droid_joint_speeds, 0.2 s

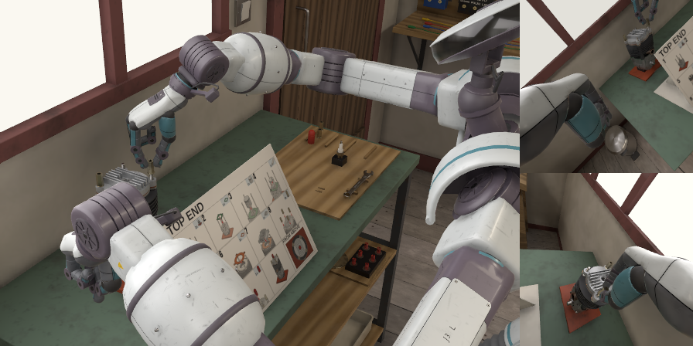R joints 108 30 -68 99 63 -74 32, 794 36 286, 4 4 -100, 83 56 5, 0, tips 22 45 153, 24 73 155, 9 56 79. L joints 68 73 -20 105 87 -77 -8, 678 473 286, 0 0 -100, -87 50 0, 0, tips 30 -55 100, 26 -61 154, 8 -55 93. Torso joints 427. Base. Camera 178 1207 1038, 25 -82 -51, -95 -31 3

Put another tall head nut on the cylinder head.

[-0.03, 0.01, -0.01, 0.02, -0.02, 0.02, 0.01, 1.00, 0.000, 0.000, 0.000, 0.000, 0.000, 0.000, 0.000, 0.000, 0.000, 0.00, 0.00, 0.00, 0.00, 0.00, 0.00, 0.00, 1.00, 0.000, 0.000, 0.000, 0.000, 0.000, 0.000, 0.000, 0.000, 0.000, 0.000, 0.000, 0.000, 0.00]
